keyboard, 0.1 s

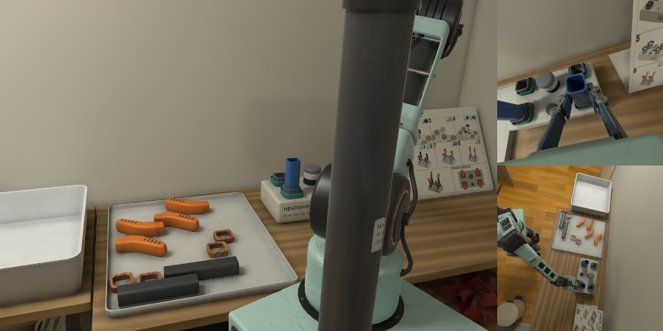R 319 455 1208, -19 72 67, 96 1 27, 35. Base. Camera 608, 0 35 94, 100 -1 0

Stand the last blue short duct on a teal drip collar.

> z19
